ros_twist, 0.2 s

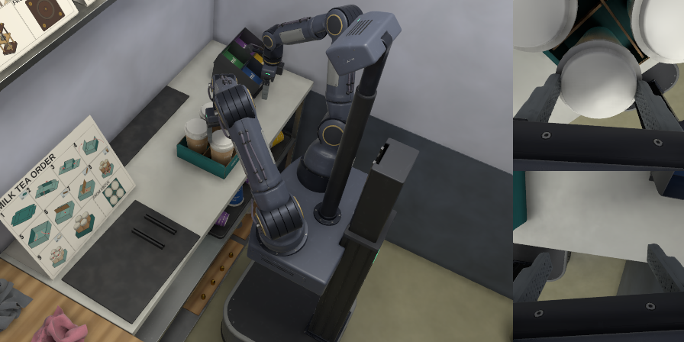R 388 -362 166, 0 0 -100, 27 -96 0, 101. L 405 -69 149, -5 4 -100, -70 -71 0, 78. Base. Camera -220 1073 1564, 25 -59 -77, -87 -48 9

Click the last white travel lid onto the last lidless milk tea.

right_twist: {linear: {x: 0.000, y: 0.000, z: 0.000}, angular: {x: 0.00, y: 0.00, z: 0.00}}
right_gripper: {position: 0.101}
left_twist: {linear: {x: -0.001, y: 0.001, z: -0.010}, angular: {x: -0.14, y: -0.17, z: 0.00}}
left_gripper: {position: 0.068}
cmd_vel: {linear: {x: 0.000, y: 0.000}, angular: {z: 0.00}}
